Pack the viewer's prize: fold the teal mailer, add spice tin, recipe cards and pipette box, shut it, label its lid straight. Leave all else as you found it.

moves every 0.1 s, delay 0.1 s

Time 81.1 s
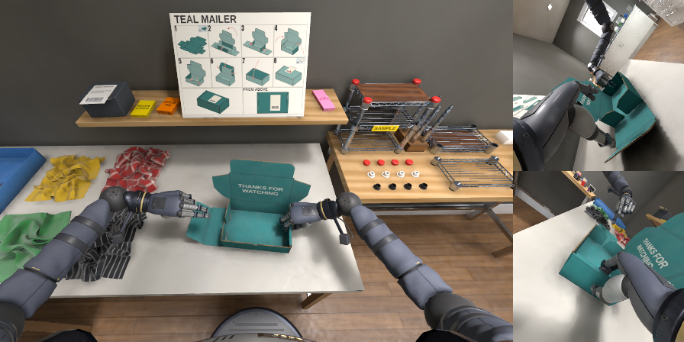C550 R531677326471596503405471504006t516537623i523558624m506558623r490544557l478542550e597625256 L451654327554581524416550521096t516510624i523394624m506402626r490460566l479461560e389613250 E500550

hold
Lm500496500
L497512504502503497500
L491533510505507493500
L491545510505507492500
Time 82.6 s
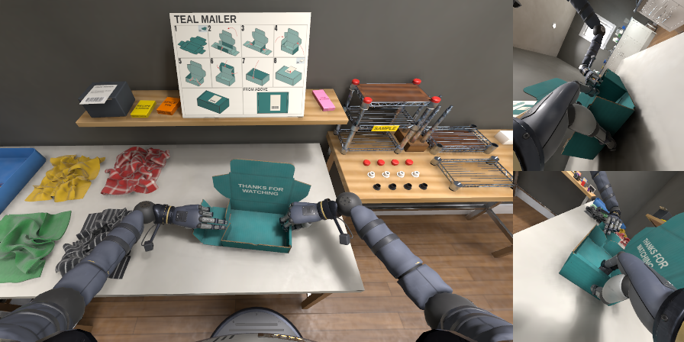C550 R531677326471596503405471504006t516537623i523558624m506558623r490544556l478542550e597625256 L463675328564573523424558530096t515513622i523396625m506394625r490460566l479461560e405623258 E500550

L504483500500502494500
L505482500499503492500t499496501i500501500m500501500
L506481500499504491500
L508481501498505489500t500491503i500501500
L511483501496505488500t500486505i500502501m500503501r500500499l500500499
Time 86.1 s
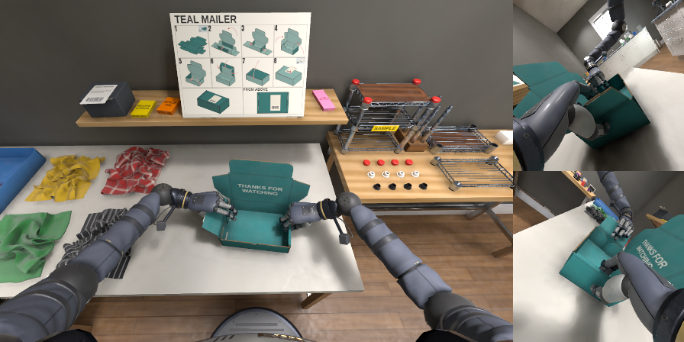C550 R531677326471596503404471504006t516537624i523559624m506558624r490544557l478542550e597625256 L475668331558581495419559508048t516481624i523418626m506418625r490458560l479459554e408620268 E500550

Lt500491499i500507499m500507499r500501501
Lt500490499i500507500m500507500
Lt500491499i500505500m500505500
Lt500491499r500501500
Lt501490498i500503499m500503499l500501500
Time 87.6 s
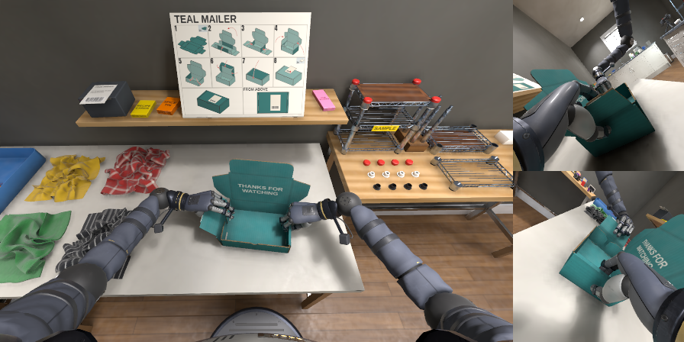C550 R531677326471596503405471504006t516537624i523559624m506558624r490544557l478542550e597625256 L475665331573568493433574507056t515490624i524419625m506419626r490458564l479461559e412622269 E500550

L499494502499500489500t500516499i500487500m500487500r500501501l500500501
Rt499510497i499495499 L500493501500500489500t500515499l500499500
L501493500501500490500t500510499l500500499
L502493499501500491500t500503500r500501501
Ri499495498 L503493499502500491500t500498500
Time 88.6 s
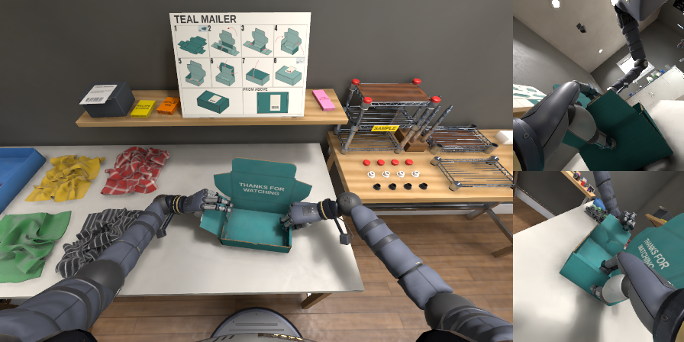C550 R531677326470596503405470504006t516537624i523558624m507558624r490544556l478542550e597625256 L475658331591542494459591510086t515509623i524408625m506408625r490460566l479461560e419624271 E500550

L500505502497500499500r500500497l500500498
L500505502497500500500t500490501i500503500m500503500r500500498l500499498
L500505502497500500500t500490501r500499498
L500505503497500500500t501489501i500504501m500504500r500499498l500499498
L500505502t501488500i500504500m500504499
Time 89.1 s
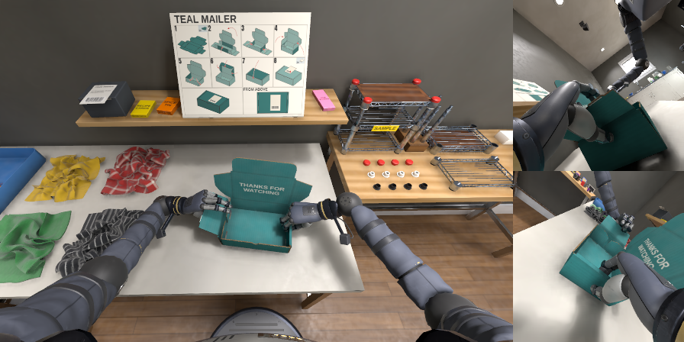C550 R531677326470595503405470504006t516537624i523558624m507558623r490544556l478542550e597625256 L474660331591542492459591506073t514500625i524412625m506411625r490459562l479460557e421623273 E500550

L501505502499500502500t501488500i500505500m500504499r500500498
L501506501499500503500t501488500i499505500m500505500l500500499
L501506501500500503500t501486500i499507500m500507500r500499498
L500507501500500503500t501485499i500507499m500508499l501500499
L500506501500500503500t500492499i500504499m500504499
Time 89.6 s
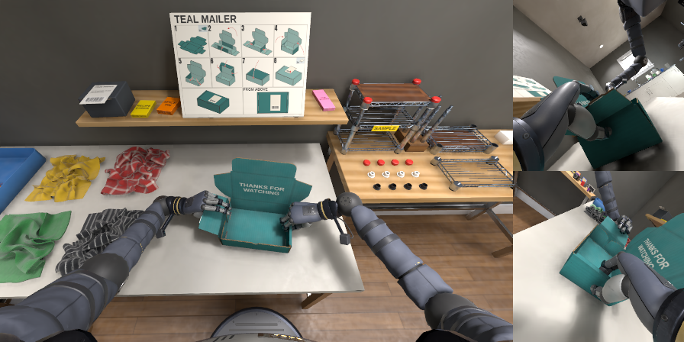C550 R531677326470596503405470504006t516537624i523558624m507558623r490544556l478542550e597625256 L474662332589545492455589505054t515489625i523420626m506420625r490459560l478459555e421623274 E500550

L501506500500500504500t500498499i501500500m501500500r500500501
L503506500500500509500t500495499i500504500m500503500l500501501e488499494
L504506500501500515500i500504500r500501502
L504505500501500518500t501493500i500504500m500504501
L504506501502500519500t501493500i500503500m500504501l500500501
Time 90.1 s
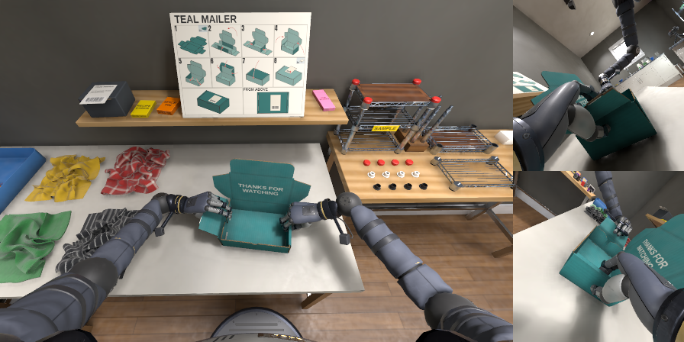C550 R531677326471596503405471504006t516537624i523558624m507558623r490544556l478542550e598625256 L474666331579561493440580506044t515485624i523426625m506425624r490459561l478460555e416622272 E500550

L505507501502500519500t501493500i500503500m500503500
L505506500501500518500t501493499i500504499m500504499r500500501
L503505500500500512500t500495499m500503499l501501501
L501504501500499505500t500495499i500503500m500503500
Lt500495499i500502500m500502500r500501500l501501500
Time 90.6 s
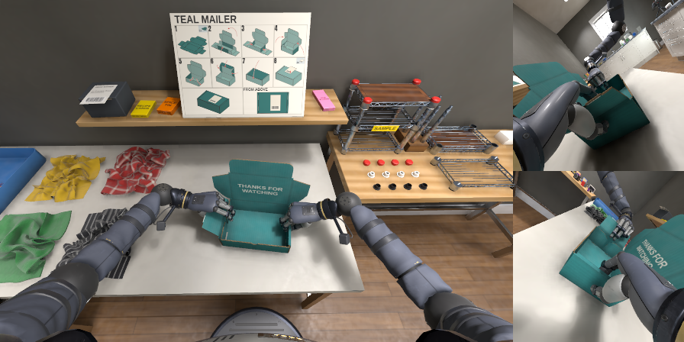C550 R531677326471596503405471504006t515537624i523558624m507558624r490544557l478542550e597625256 L475668332559581495420559509032t515478624i523431624m506430624r490458561l478460556e408620269 E500550

Lt500494499i500502500m500502500
L501504500499500500500t500494499i500502499m500502499r500500498l500500499
L503506500499500506500t500493499i500502500m500502499r500500497l500500498
L505508500500499514500t500495499i500501500r500499497l500499498
L506510500500499518500t501492499i500502500m500502500l500499498
L506512500500499518500t501494499i500501500m500501500r500500498l500499498
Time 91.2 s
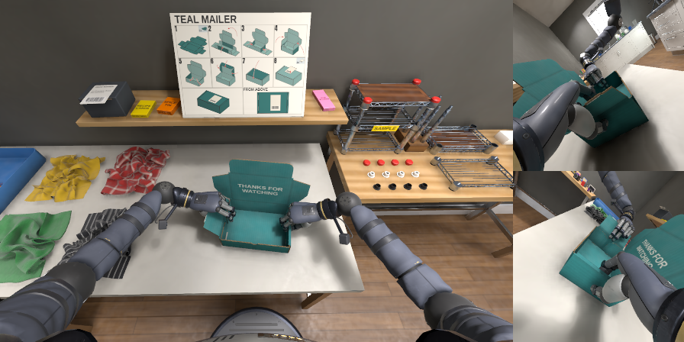C550 R531677326471596503404471504006t515537624i523558624m507558624r490544557l478542550e597625256 L476669331553585495416553509026t515475623i523434624m506433623r490457560l478459554e407619269 E500550

L506513500500499518500t501492498i499502499m500502499
L505515500500498517500t501491498i499502499m500502499l501500499
L503516500499498512500t501490497i499503499m500502499r500502499l501501499
L500516500498499506500t500491498i500501500m500501500
L498516499t500488497i500502500m500502500l500501500
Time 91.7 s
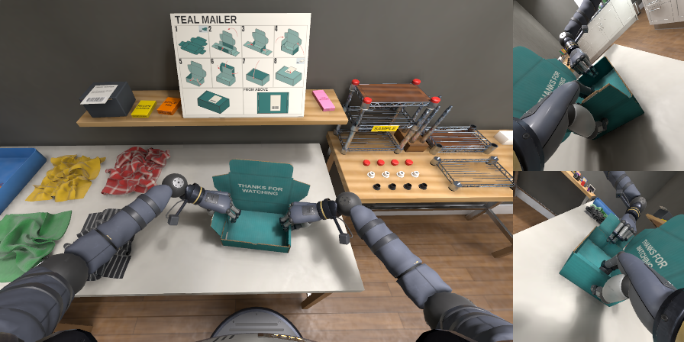C550 R531677327471596503405471504006t515537624i523558624m507558624r490544557l478542550e597625257 L477671332523597500403523511021t516473622i522437623m506436622r490455558l478458552e404616273 E500550

L497517499t500490498i500501500m500501500
L496517499497498500500t501486496i500502499m500502499
L496518499t501485496i500502499m500502499
Lt501484496i500502499m500502499
L499517498t501484496i500502500m500502500
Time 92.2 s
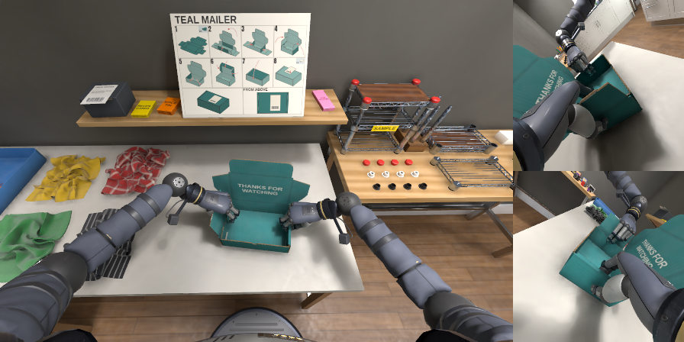C550 R531677327471596503405471504006t515537624i523559624m507558624r490544557l478542550e597625257 L476672332520598501403520512017t517471622i522439622m506438622r490455557l478458551e404615273 E500550

Lt501483496i500502500m500502500
Lt501482495
Lt501481494i500502499m500502499
Lt501480493r500501499
hold
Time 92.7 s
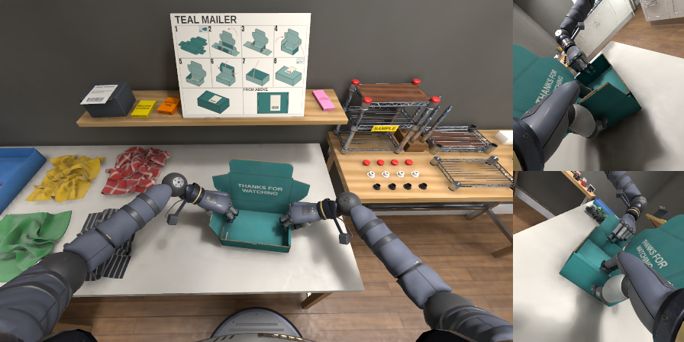C550 R531677327471596503405471504006t515537624i523559624m507558624r490544557l478542550e597625257 L475672332520598501403520512014t517470622i522442622m506441621r490455557l478458551e403615273 E500550

Ll501500500
Lt501481494
hold
Ll500500499
hold
hold
hold
hold
hold
hold
hold
hold
hold
hold
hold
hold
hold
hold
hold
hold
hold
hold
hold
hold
Rt501509497i500495498m499497499
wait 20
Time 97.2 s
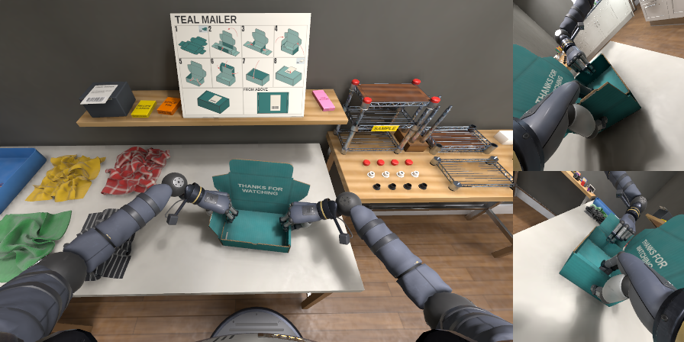C550 R531677327471596503405471504006t515537624i523558624m506558624r490544557l478542550e597625257 L475672332520598501403520512012t516470622i522443621m506442621r490455557l478458551e403615273 E500550

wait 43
Ri499494498m500497498
L502515498497497501500t501487496i500497501m500497501r500501499l500500499e502501500
L505513499497497507500t501483494i500499500m500499500e502499504
L507511499498498511500t500489497i500497501m500497501r499500498l500500498e504498507
L507509500499498512500t500497500i500494502m500494502r499499498l500499498
L506507501499498512500t500499500i501493502r500500499l500500499
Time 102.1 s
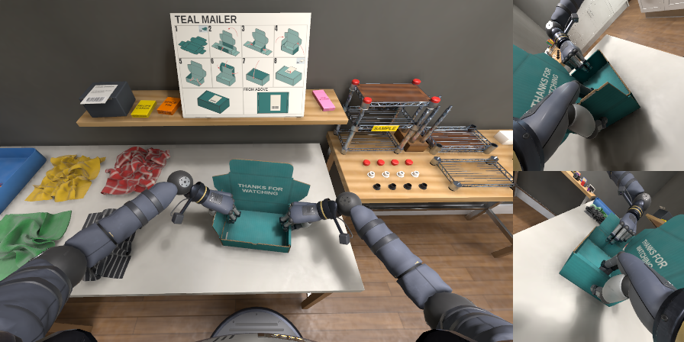C550 R531677327471596503405471504006t515537624i523558624m506558623r490544556l478542550e597625257 L476672332508600501401508512015t516470622i522440622m506440621r490455557l478457550e403613275 E500550

L506504502499498513500t500501501i501493502m500494502r500501501l500501501
L506501502499498512500t499507501i501490501m500491502r501505505l502504505
L505498503499499509500t499509501i501490501m500490502r500504509l502504507
L504494502t499509501i500491501m500491501r500503507l501502507
L501489502499499498500t500508501m500494501r500501505l500500506
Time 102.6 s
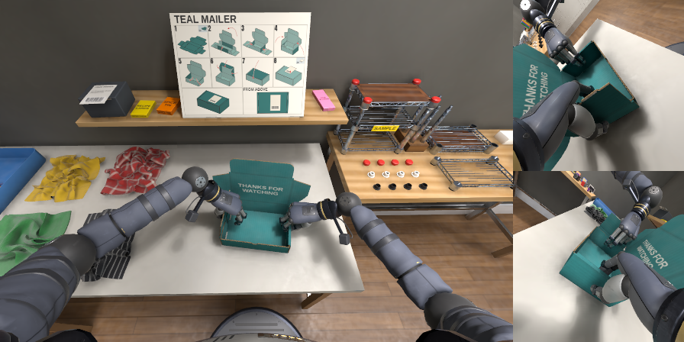C550 R531677326471596503405470504006t516537624i523558624m506558623r490544556l478542550e597625256 L478671332488599502401488512039t515480624i524426625m506426625r490459563l479461555e406611280 E500550

L500488501498499494500t500507500i500495500m500495500r500500502
L500488501498500492500t500506500i500497500l500500503
L500487501499500491500t500505500i500497500m500497500l500500501
L500486501499500489500
L499486501498500487500i500498500m500498500l500500499
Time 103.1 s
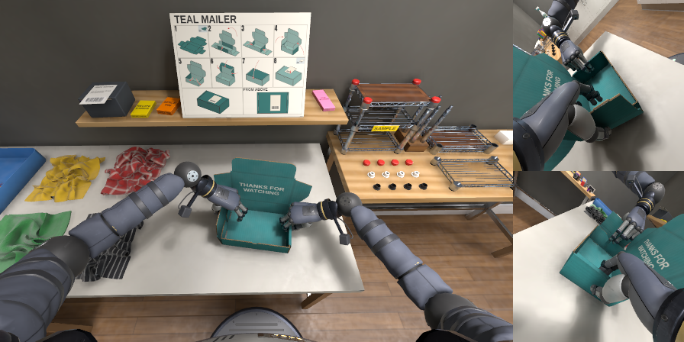C550 R531677326470595503405470504006t516537624i523558624m506558623r490544556l478542550e597625256 L479664332501600501401501511056t515491624i524420625m506420625r490460566l479461561e404611279 E500550

L498486501497500485500
L498486502498500484500i500498500
L498486501498500485500t500498500m500499500
L498488501499500488500
L499495501499500494500t501497500
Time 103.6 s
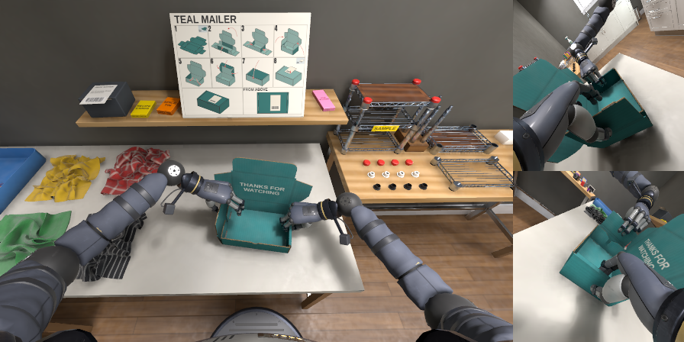C550 R531677326470595503405470504006t516537624i523558624m506558623r490544556l478542550e597625256 L479656332528596497405528511059t515492624i524418625m506418625r490460566l478461560e401612274 E500550

Lt501496500
L501501501
L501501501500500500500t500496500
hold
Lt500497500
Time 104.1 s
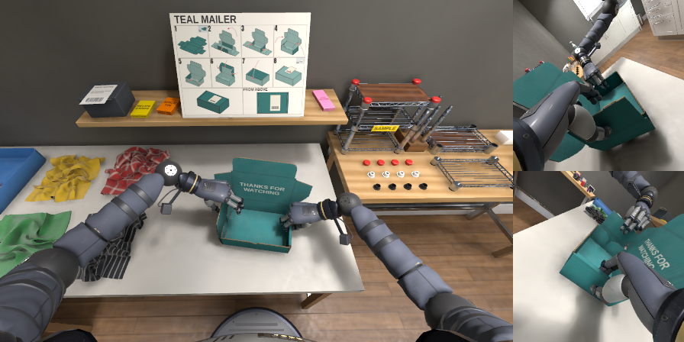C550 R531677326470595503405470504006t516537624i523558624m506558623r490544556l478542550e597625256 L479655332531595497406531511057t515489624i524418625m506418625r490460566l478461560e400612273 E500550

Lt500497500
L502500501499500497500t500498500i500501500
L506499500499500490500
L509498500498500485500t500497500m500501500
L509499500498500484500t500493500i500503500m500503500r500500498l500500498
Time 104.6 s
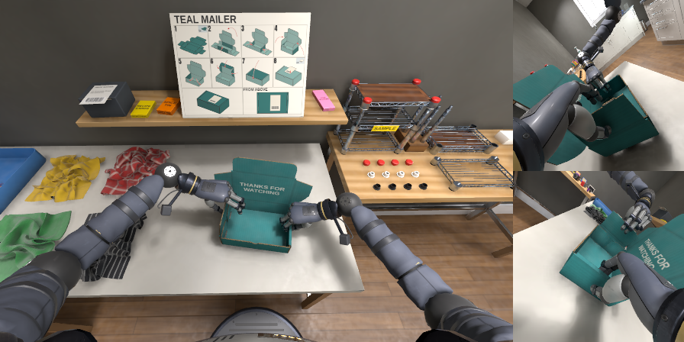C550 R531677326470595503405470504006t516537624i523558624m506558623r490544556l478542550e597625256 L481655331540592496409540510055t515488624i524418625m506418625r490460566l478461560e401614272 E500550

L509501500498500485500t500492500m500504500r500500497l501500497
Rt499509497m500498499 L509504500498500487500i500503500r500500497
L509506500499500490500t500491499i500503500m500504499r500500497l501500497
L507508500499500493500t501490499i500505500m500504499r500500497
L505509500t501490498i500506499m500505499
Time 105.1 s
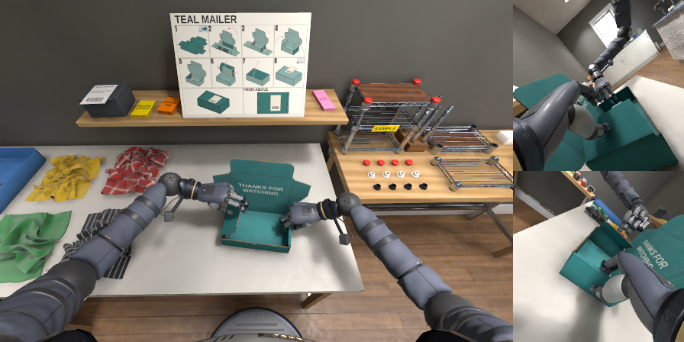C550 R531677326470595503405470504006t515537624i523558624m506558623r490544556l478542550e597625256 L486655331560580494421560509044t515482624i524422625m506423625r490460562l479461556e407619269 E500550

L503509500t501490498i500506499m500505499r500499498l500499498
L500508501500500501500t500491498i500506499m500506499r500499498
L496507501501500503500t500492499i499505500m500506500r500499498l500499498
L493506502501500503500t500493499i499505499m500506499r500499498l500499498
L492506502500500503500t500494499i499505499m500506499
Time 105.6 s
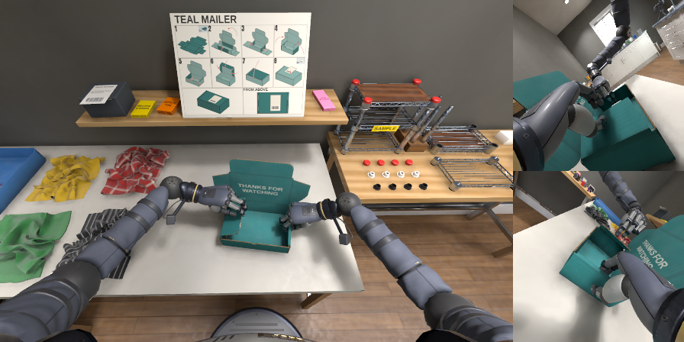C550 R531677326471596503405470504006t515537624i523558624m506558623r490544556l478542550e597625256 L485659331559580494420559509020t516466621i523432624m506431624r490459559l479459553e409620269 E500550

L492506502500500503500t500495499i500506499m500505499r500499498e494496502
L493505502500500503500t500497500m500504500l500499499
L494505502500500505500t500503502i500501501m500501501r499499498l500499499
L496504501501500508500t498517505i501496502m500496502r500502509l501502508
L498503501501500510500t498521505i501494502m500495502l501503508
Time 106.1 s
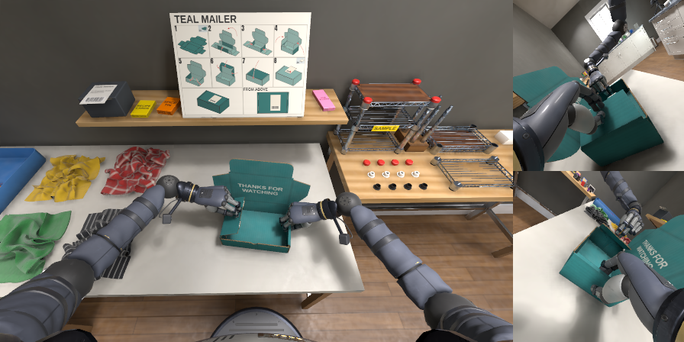C550 R531677326471596503405470504006t515537624i523558624m506558623r490544556l478542550e597625256 L481661331553585494416553509007t516459620i523437624m506437623r490458557l478458552e407618270 E500550

L500503501501500512500t498521505i501496501
L501504501501500511500t499517503i500499500
L501504501501500507500t499515502
hold
L499504501
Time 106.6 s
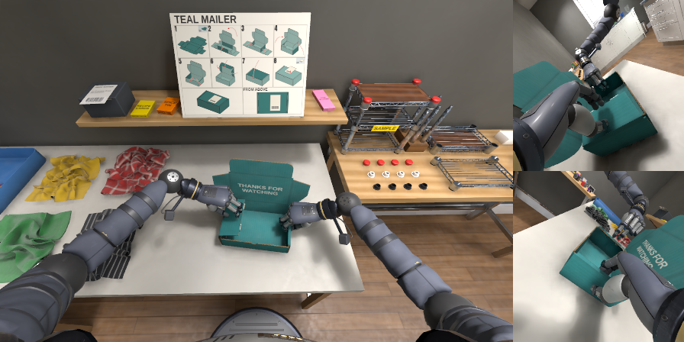C550 R531677326470595503405470504006t515537624i523558624m506558623r490544556l478542550e597625256 L481661332539592496408539511028t515476625i524433625m506433625r490460566l479461560e404616272 E500550

hold
Lt499506500
Lt499504500
Lt499502500
L501504501500500501500t500495500i500502500m500502500
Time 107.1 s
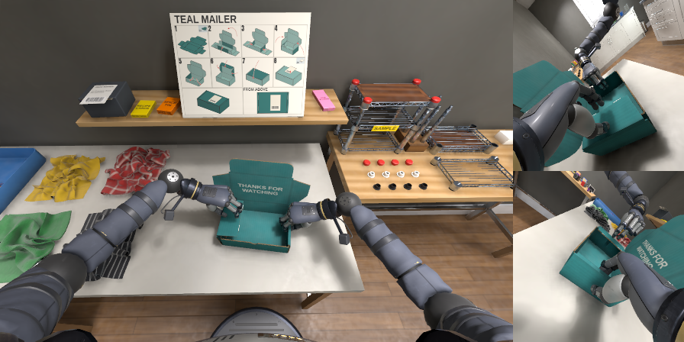C550 R531677326470596503405470504006t515537624i523558624m506558623r490544556l478542550e597625256 L480661332538592496408539511032t515480625i524433625m506433625r490460566l479461560e403615272 E500550

L503504501500500504500t500493499
L505504501500500506500t500493499i500503500m500503500
L505504500501500507500t500499500i501500500m501500500
L504504500501500509500t500495499i500503499m500503499r500500499l500500499
L504504500501500513500t501487496i499507498m500507497r500500497l500500498
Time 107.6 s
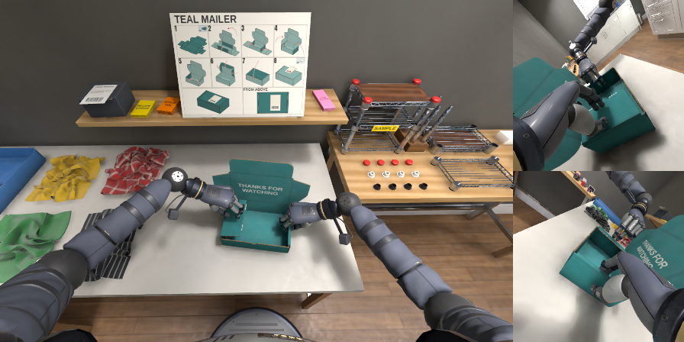C550 R531677326470595503405470504006t515537624i523558624m506558623r490544556l478542550e597625256 L481662331529596497405529511020t516470624i524435625m507435625r490460566l479461560e404615273 E500550

L503504500501500516500t502478493i498512497m499511496l501500497
L503503500502500518500t502482494r500500497
L502502501502500518500t501492498r500500497l501500497
L502502501502500518500t498516506i501492503m500492504r500500502l500500502
L501502502502500515500t498518505i501490502m501489504r500500502l500500502
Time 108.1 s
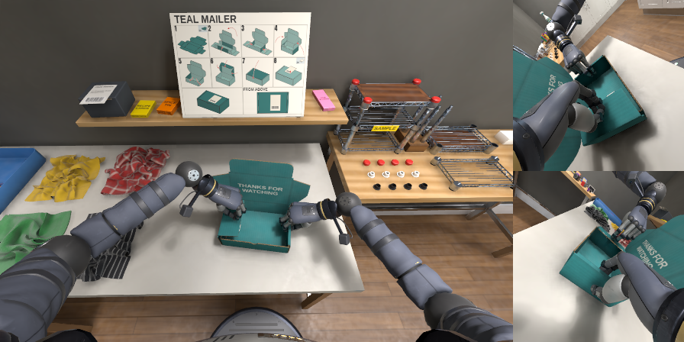C550 R531677326471596503405470504006t515537624i523558624m506558623r490544556l478542550e597625256 L481664331499600500401499511000t516454619i523444623m506445621r490460562l480461556e405611279 E500550

L499501502502500511500t499516504i501490502
L497500502501500508500t500510501i501490501m500493501r500500502l500500502
L497500501500500506500i501492500
L497501501t500505500i501491500m500495500
L497502501500500498500i500493500
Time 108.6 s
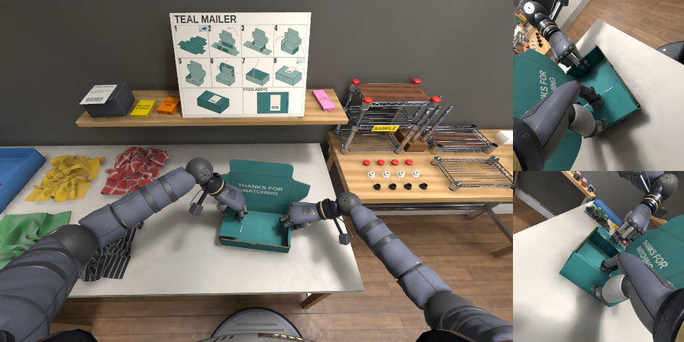C550 R531677326471596503405470504006t515537624i523558624m506558623r490544556l478542550e597625256 L479664332482598502402482511027t515474624i524431625m506432625r490460566l479461560e407608284 E500550

L496502501500500495500t500505500i500492500m500495500
L496502501499500494500m500497500
L496502502499500494500t500506500i500493500m500495500
L496502502499500494500t500504500
L496502501499500494500t500505500i500494500m500494500
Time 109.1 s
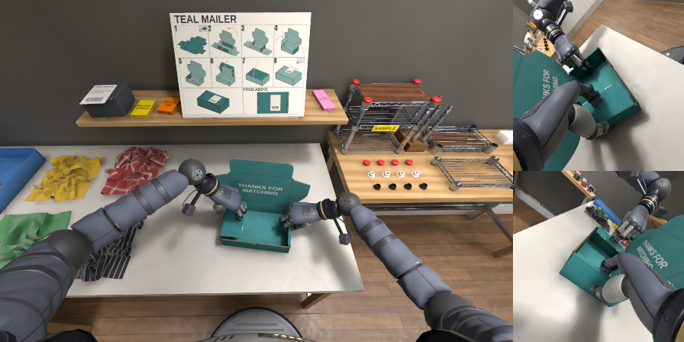C550 R531677326470595503405470504006t515537624i523558624m506558623r490544556l478542550e597625256 L478664332491600501401491511042t515480624i524421625m506426625r490460566l479461560e405609282 E500550

L496502501499500494500m500494500
L496503501499500496500i500502500e494499496
L498502501500500498500i500504500
hold
Li500502500
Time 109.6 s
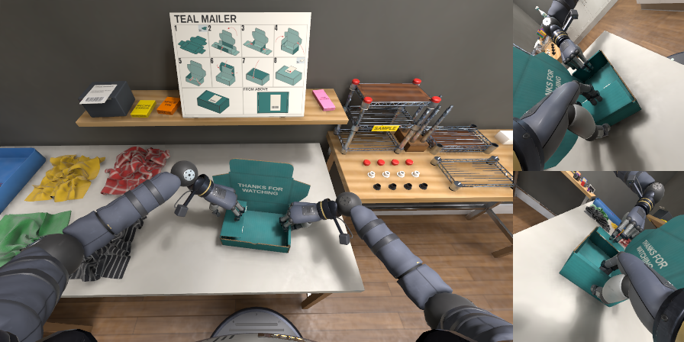C550 R531677326471596503405470504006t515537624i523558624m506558623r490544556l478542550e597625256 L476664332499600501401499511049t515484624i524420625m506420625r490460566l479461560e402609279 E500550

Lm500499501
L500503501499500497500t500498500
L500505501498500490500t501493500i500503500m500502500r500500499l500500499
L499508501498500485500t501489499i499505500m500505499r500500497l500500497
L498509502498500484500t501488498i499506500m500506499l501500497
L498509502498499486500t500489498i499507499m500507499r500500497
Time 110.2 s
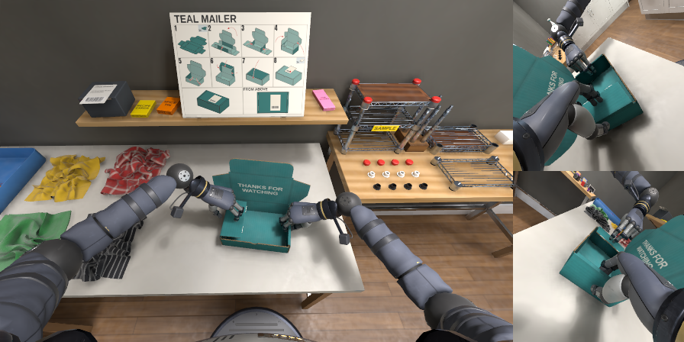C550 R531677326470595503405470504006t515537624i523558624m506558623r490544556l478542550e597625256 L477665332508600499401508511043t515480624i524422625m506422625r490460565l479461559e402611276 E500550

L500509501499499491500t499507501i501500500m500501501r500500502l500500502
L501510500500500495500t499506501i501499500m500498501
L502510500500501496500t500499500i500501500m500500501
L501508501499500496500t500493499m500502500r499499498l500499499
Ll500500498
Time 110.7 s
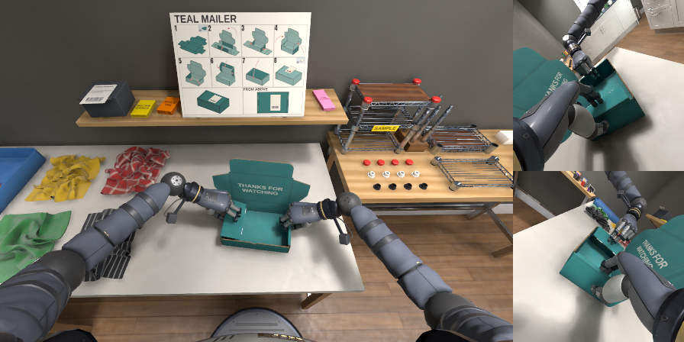C550 R531677326470595503405470504006t515537624i523558624m506558623r490544556l478542550e597625256 L477670332528596497405528511036t515477624i524426625m506425625r491460565l479461559e403615273 E500550

Li500502500r500500497l500500497
Lm500503499r500500497l500500498
Ll501499498
L502503501500500502500t501496500r500499498
L503507501501500505500i500502500r500499500
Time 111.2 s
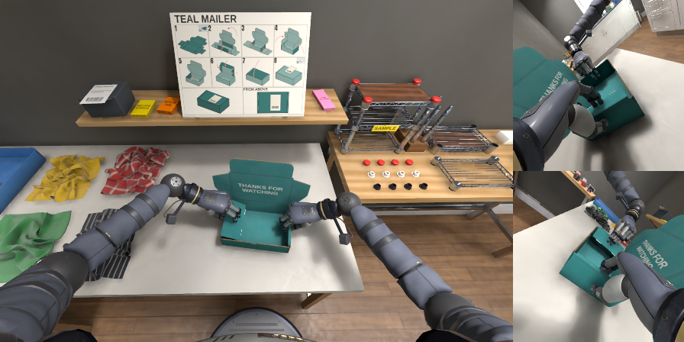C550 R531677326471596503405470504006t515537624i523558624m506558623r490544556l478542550e597625256 L477670332529596497405530510032t515474623i524428625m506426625r490460561l479461556e404615273 E500550

L504509501501500506500
Rt500509497m500499499 L503509500500500505500t500495499i500503500m500502500r500500501l500500501
L502508500500501504500i500502500r500500501
L500507500
L499507499t501495499m500501500
